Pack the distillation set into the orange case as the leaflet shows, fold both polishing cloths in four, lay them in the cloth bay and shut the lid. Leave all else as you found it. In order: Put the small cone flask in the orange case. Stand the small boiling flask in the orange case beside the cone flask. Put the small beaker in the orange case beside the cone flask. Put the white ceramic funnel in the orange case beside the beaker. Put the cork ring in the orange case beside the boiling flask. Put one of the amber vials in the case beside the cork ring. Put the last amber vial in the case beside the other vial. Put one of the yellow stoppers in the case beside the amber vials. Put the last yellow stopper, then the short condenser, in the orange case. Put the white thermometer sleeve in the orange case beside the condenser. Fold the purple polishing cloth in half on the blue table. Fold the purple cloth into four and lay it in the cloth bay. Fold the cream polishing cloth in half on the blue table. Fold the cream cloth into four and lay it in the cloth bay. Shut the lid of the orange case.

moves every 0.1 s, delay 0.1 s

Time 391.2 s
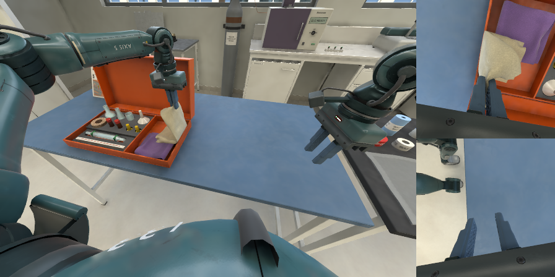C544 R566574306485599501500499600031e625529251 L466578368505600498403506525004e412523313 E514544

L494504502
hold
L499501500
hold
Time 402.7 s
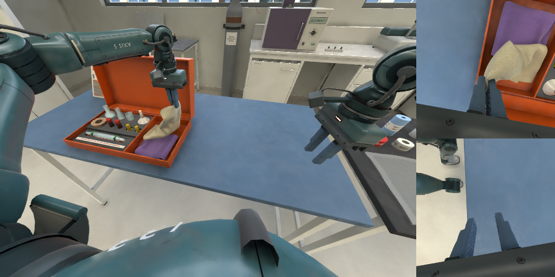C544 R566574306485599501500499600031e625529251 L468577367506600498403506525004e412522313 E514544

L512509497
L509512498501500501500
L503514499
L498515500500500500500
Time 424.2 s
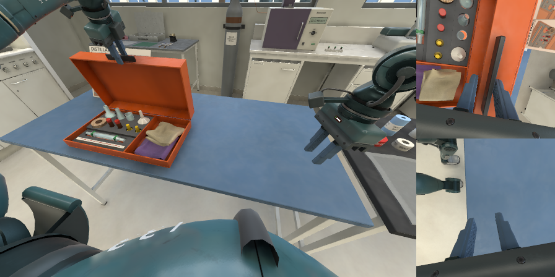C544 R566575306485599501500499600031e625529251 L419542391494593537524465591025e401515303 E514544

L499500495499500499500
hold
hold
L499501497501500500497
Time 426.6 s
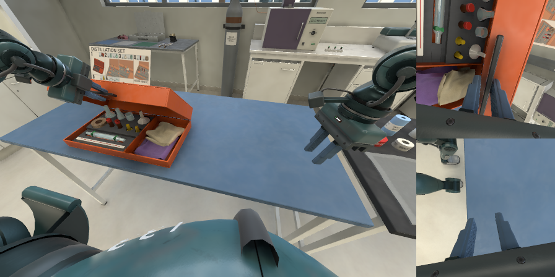C544 R566575306485599501500499600031e625529251 L411560356511572568518431570017e368544260 E514544

L497517486506501497500
L497518487506501497500
L498519487506501498500
L498520488506501498500
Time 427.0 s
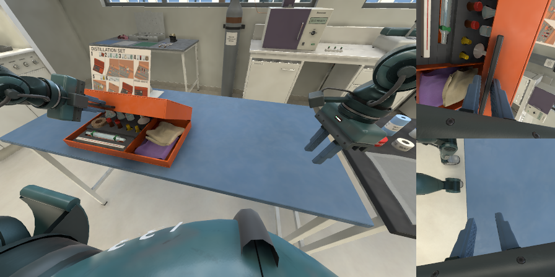C544 R566574306485599501500499600031e625529252 L410567350515565575516424563017e368553247 E514544

L498520489505501498500
L499520490506501497500e506516474
L499521491506501497500e507517474
L500521492506502497500
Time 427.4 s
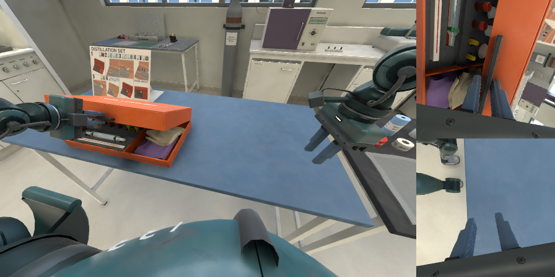C544 R566574306485599501500499600031e625529252 L408575345518557580514418555016e370559235 E514544

L500522492506502498500
L501523493506502498500
L501522494505501498500
L502518496503501498500e506508488
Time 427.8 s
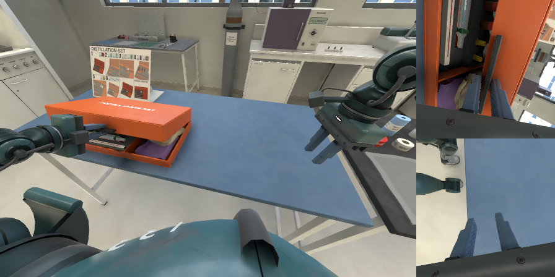C544 R566574306485599501500499600031e625529252 L407583341521549585512413547016e374564224 E514544

L502512498502501499500
L503506501
L503503502
L503501503500502500500
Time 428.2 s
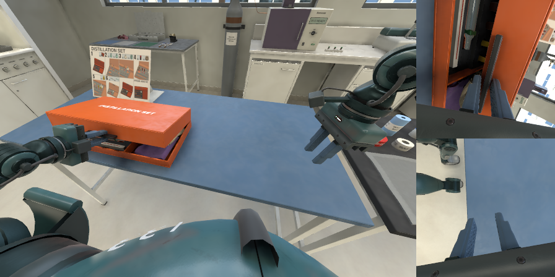C544 R566574306485599501500499600031e625529252 L407588339521546586511411544016e376567219 E514544

hold
L503500503500501500500
hold
hold
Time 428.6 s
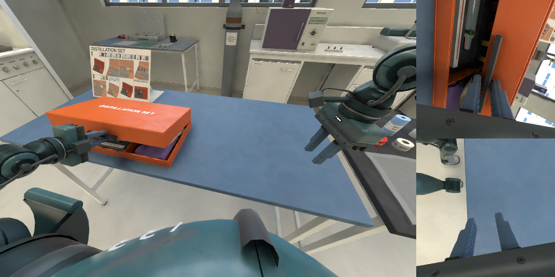C544 R566574306485599501500499600031e625529252 L407588339521545587511411544016e376567219 E514544

L503501501
L502503500500502500500
L502505498501502500500
L501507497502502500500
L500511496503501499500
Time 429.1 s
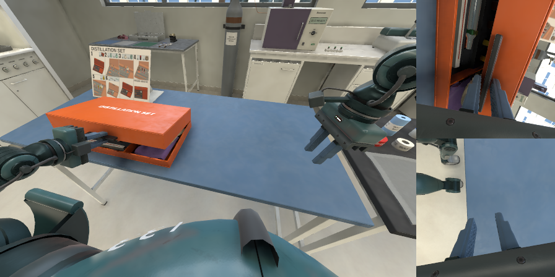C544 R566574306485599501500499600031e625529252 L407589338523545587511410543016e376566218 E514544

L499513496504500499500
L499514497504500499500
L499513498504500499500e500496497
L500512498504500499500e499495498
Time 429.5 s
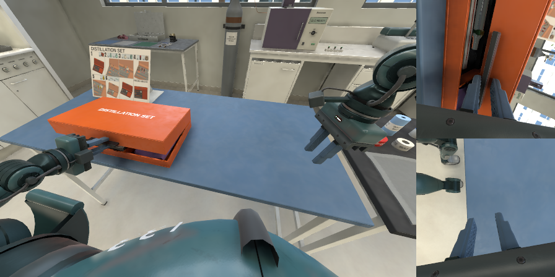C544 R566574306485599501500499600031e625529251 L407594337524540589510408538017e378567215 E514544

L500511498e500499498
L500511498502500499500
L500510499503500500500
L500510499503500500500
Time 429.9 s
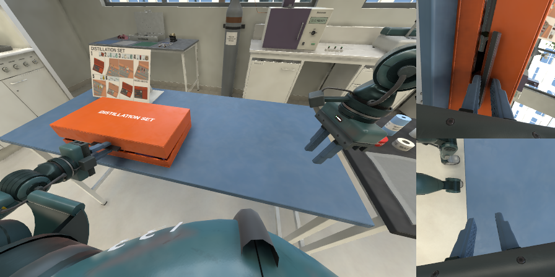C544 R566574306485599501500499600031e625529251 L407598336524536590509407535017e378566214 E514544

L500510499503500499500
L500508499
L500505500
L500504500
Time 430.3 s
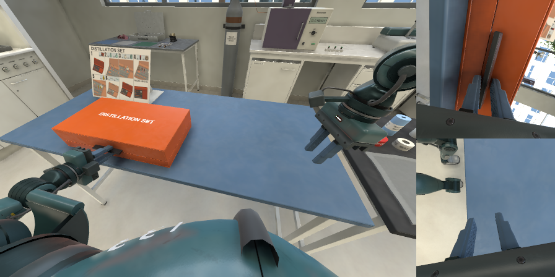C544 R566574306485599501500499600031e625529251 L406603335524531592508405530017e378568214 E514544

hold
L500502500500500500500
hold
hold
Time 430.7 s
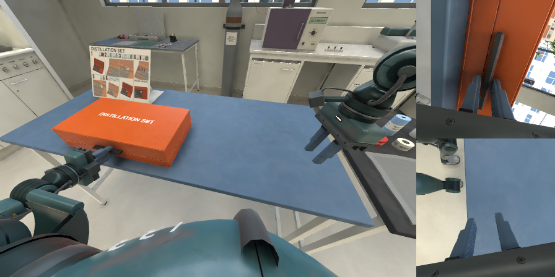C544 R566574306485599501500499600031e625529252 L406604335524531592508405530017e378568214 E514544

R500500500500501500507 L499501497
R500500500500501500515 L498500493497500501505
L497498489496500501500
R500500500500500500513 L496496487496500501509
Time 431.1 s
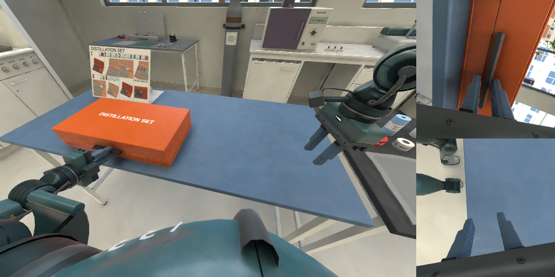C544 R566574306485599501501499600041e625529251 L406603334524532592508405531017e378566213 E514544

L495495488497500501500
R500500500500500500508 L495493488496500501512
L494488488492499502500
R500500500500500500507 L494483488488499503517
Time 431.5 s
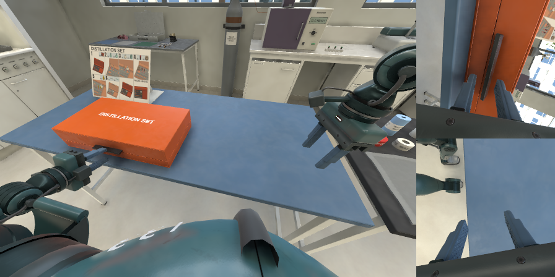C544 R566574306485599501501499600062e625529251 L404601329524537590510407536035e377557210 E514544

L493480488487500504500
R500500500500500500508 L493479489487500504518
L493478490487500503500
R500500500500500500508 L494477490487500503517
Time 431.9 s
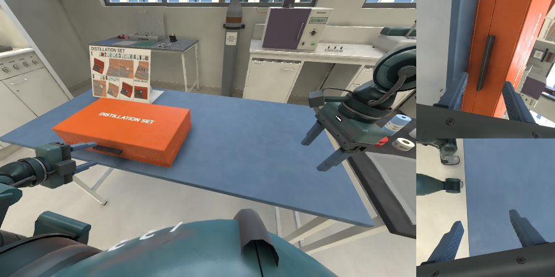C544 R566574306485599501501499600078e625529251 L402594324521555581514416553060e376542209 E514544

L495475491487500504500
R500500500500500500508 L496472493488500504517
L497471493488500503500e499493502
R500500500500500500508 L497472493488500503518e498493506
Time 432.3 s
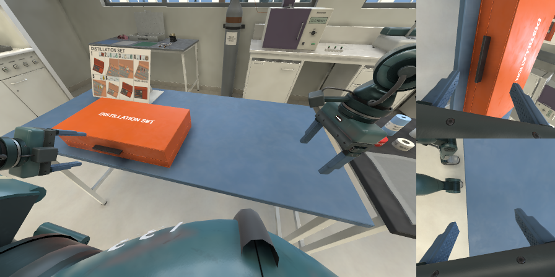C544 R566574306485599501501499600094e625529251 L400583320518570569518429568086e376531209 E514544

L496472493489500503500
R500500500500500500508 L496473493489500503511
L497478495491500502500
L498486497493501501500
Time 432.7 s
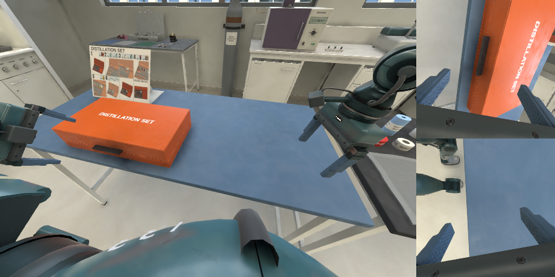C544 R566574306485599501501499600110e625529251 L398571317514582556520442579110e375528212 E514544

L498493499
L499497500499500501500
hold
hold
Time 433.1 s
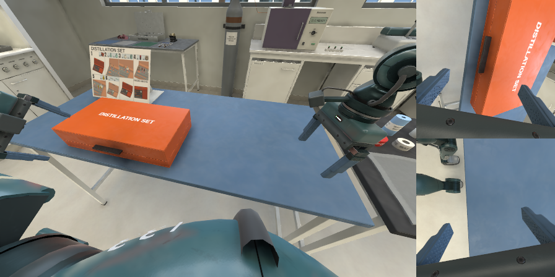C544 R566574306485599501501499600110e625529251 L398567316514585550522448582110e375526215 E514544

L500501500
hold
hold
hold
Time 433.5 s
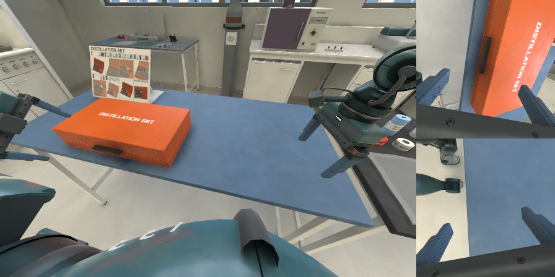C544 R566574306485599501501499600110e625529251 L398567316513585550522448582110e375526215 E514544

hold
hold
hold
hold
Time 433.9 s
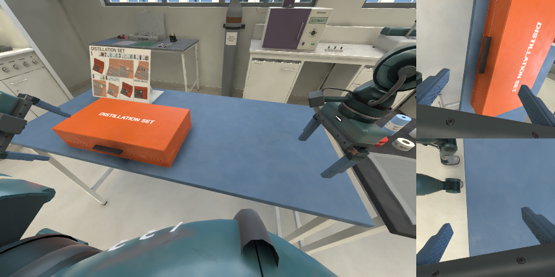C544 R566574306485599501501499600110e625529251 L398567316513585551522448582110e375526215 E514544

hold
hold
hold
hold
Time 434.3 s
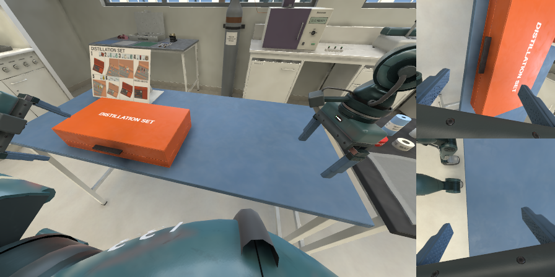C544 R566574306485599501501499600110e625529251 L398567316513585551522448582110e375526215 E514544

done
